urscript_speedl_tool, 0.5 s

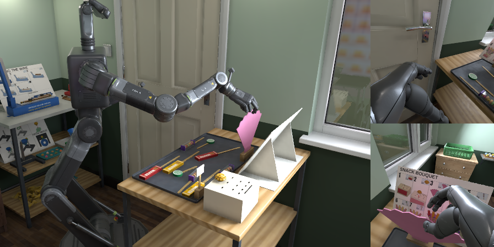R 318 514 1584, 35 84 40, 82 -7 -57, 29, tips 15 25 124, 24 69 125, 6 69 125, -10 40 66, -21 39 60. L -121 649 1943, 53 71 -47, -73 10 -67, 96, tips 15 12 123, 21 -106 124, 4 -106 125, -13 -107 122, -28 -104 102. Base. Camera 789, 1 35 94, 100 -2 0

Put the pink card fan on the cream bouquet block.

speedl(in_tool([-0.013, -0.004, 0.052, 0.00, 0.00, 0.00]), a=5) # right
rq_move(178) # right
set_thumb([0.000, 0.000, 0.000]) # right
set_index([0.000, 0.000, 0.000]) # right
set_middle([0.000, 0.000, 0.000]) # right
set_ring([0.000, 0.000, 0.000]) # right
set_little([0.000, 0.000, 0.000]) # right
speedl(in_tool([0.000, 0.000, 0.000, 0.00, 0.00, 0.00]), a=5) # left
rq_move(0) # left
set_thumb([0.000, 0.000, 0.000]) # left
set_index([0.000, 0.000, 0.000]) # left
set_middle([0.000, 0.000, 0.000]) # left
set_ring([0.000, 0.000, 0.000]) # left
set_little([0.000, 0.000, 0.000]) # left
set_base([0.000, 0.000, 0.000])
